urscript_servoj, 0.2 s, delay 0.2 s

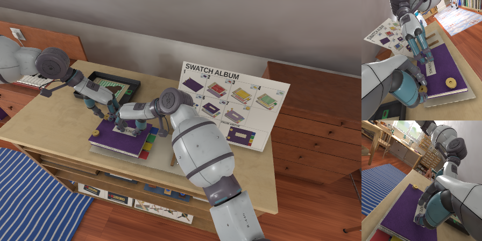R joints 88 37 -59 95 107 -66 -54, 696 2 99, -4 28 -96, -13 95 28, 26, tips 22 35 153, 30 81 154, 6 81 154. L joints 120 51 -102 104 100 -44 -22, 721 128 94, 1 1 -100, -38 93 1, 15, tips 21 -39 153, 33 -76 155, 8 -74 154. Torso joints 406. Base. Camera 369 -301 672, 61 19 -77, 37 -92 7
servoj([1.5285, 0.6425, -1.0361, 1.6554, 1.8626, -1.1591, -0.9392]) # right
rq_move(200) # right
set_thumb([0.022, 0.035, 0.153]) # right
set_index([0.030, 0.081, 0.154]) # right
set_middle([0.006, 0.081, 0.154]) # right
servoj([2.0987, 0.8961, -1.7750, 1.8111, 1.7469, -0.7659, -0.3772]) # left
rq_move(223) # left
set_thumb([0.021, -0.039, 0.153]) # left
set_index([0.033, -0.076, 0.155]) # left
set_middle([0.008, -0.074, 0.154]) # left
set_torso([0.406])
set_base([0.000, 0.000, 0.0000])

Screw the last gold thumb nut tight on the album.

servoj([1.5228, 0.6418, -1.0350, 1.6519, 1.8653, -1.1563, -0.9463]) # right
rq_move(192) # right
set_thumb([0.022, 0.031, 0.154]) # right
set_index([0.030, 0.082, 0.155]) # right
set_middle([0.006, 0.082, 0.154]) # right
servoj([2.0124, 0.7920, -1.6497, 1.5985, 2.0845, -1.1073, -1.1235]) # left
rq_move(255) # left
set_thumb([0.022, -0.049, 0.150]) # left
set_index([0.032, -0.069, 0.153]) # left
set_middle([0.008, -0.070, 0.153]) # left
set_base([0.000, 0.000, -0.0001])
